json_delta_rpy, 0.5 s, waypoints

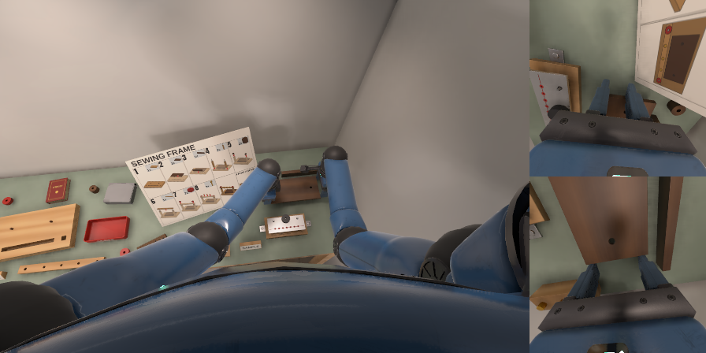R 488 -288 44, 0 -1 -100, 100 -1 0, 70. L 465 -60 43, 0 2 -100, 100 -1 0, 31. Base. Camera 95 -8 951, 45 -5 -89, -12 -99 0

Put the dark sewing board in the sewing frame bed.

{"right": {"position": {"x": -67.9, "y": 28.3, "z": 65.4}, "rotation": {"roll": 0.7, "pitch": 0.0, "yaw": -0.3}}, "left": {"position": {"x": -68.0, "y": 19.6, "z": 66.5}, "rotation": {"roll": -0.8, "pitch": -0.1, "yaw": -0.3}}}
